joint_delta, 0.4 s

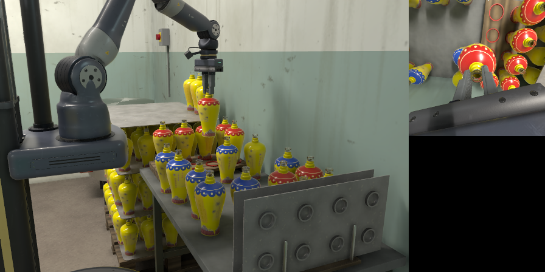R joints -24 40 73 0 68 1, 526 203 357, -1 -1 -100, -39 92 -1, 21. Torso joints 472. Base. Camera 25 -1059 504, 35 91 -23, 93 -36 -1

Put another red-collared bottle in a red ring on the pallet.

R461630375505490495479 B500500500
